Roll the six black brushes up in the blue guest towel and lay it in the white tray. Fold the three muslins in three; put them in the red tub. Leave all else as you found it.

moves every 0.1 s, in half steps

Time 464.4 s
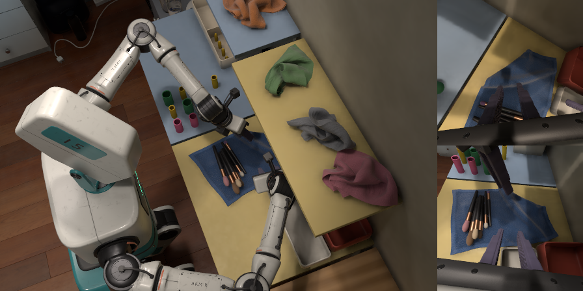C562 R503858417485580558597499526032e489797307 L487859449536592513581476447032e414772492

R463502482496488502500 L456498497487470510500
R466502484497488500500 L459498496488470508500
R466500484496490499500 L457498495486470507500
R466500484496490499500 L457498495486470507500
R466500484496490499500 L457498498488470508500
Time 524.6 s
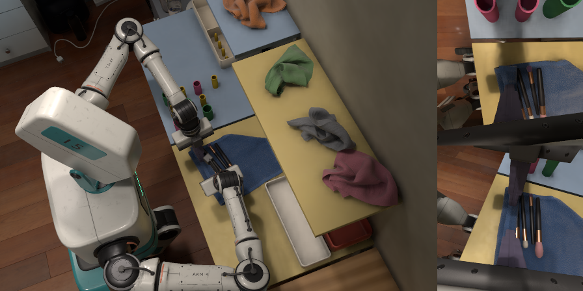C562 R459871417476586544588500548000e490799315 L448873436507599488588499547000e401780501

hold
hold
hold
hold
hold
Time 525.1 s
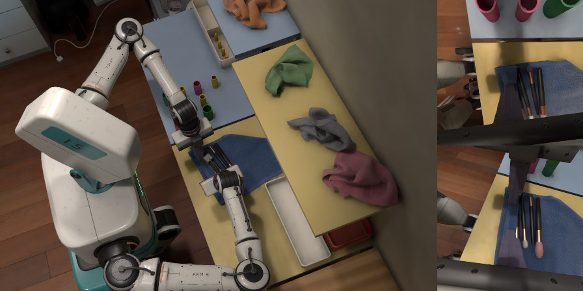C562 R459871417476586544588500548000e490799315 L448873436507599488588499547000e401780501

hold
hold
hold
hold
hold
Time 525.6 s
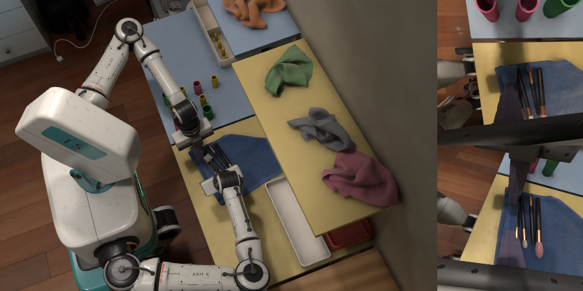C562 R459871417476586544588500548000e490799315 L448873436507599488588499547000e401780501

hold
hold
hold
hold
hold
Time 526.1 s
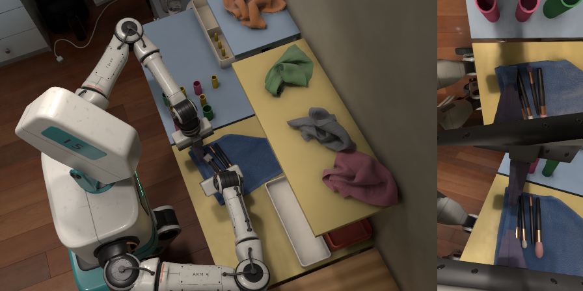C562 R459871417476586544588500548000e490799315 L448873436507599488588499547000e401780501

hold
hold
hold
hold
hold
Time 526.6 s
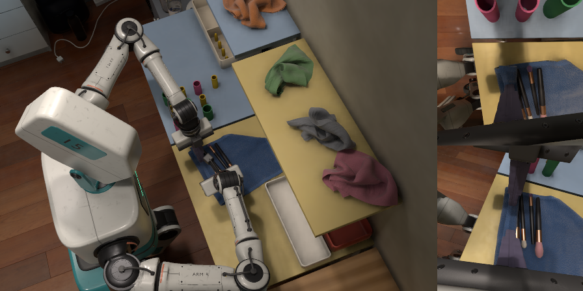C562 R459871417476586544588500548000e490799315 L448873436507599488588499547000e401780501

hold
hold
R509482505500496500500
R521462512500492500500
R539466525
